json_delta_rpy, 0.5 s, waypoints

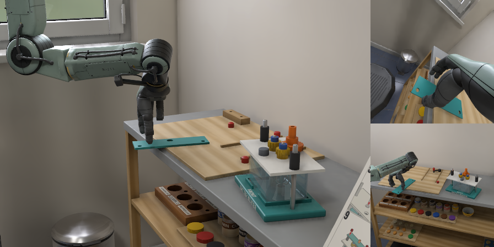R 361 -56 47, 0 0 -100, 18 98 0, 70, tips 20 11 149, 31 101 150, 8 101 150, -14 49 80. Camera 3 -1412 477, 31 91 -28, 94 -33 -1

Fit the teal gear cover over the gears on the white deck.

{"arm": {"position": {"x": 0.0, "y": -5.6, "z": -24.5}, "rotation": {"roll": 0.1, "pitch": 0.0, "yaw": 3.4}, "thumb": {"thumb_x": 0.2, "thumb_y": -0.2, "thumb_z": 0.0}, "index": {"index_x": -0.2, "index_y": 0.0, "index_z": 0.0}, "middle": {"middle_x": 0.0, "middle_y": 0.2, "middle_z": 0.0}, "ring": {"ring_x": 0.0, "ring_y": 0.0, "ring_z": 0.1}}}
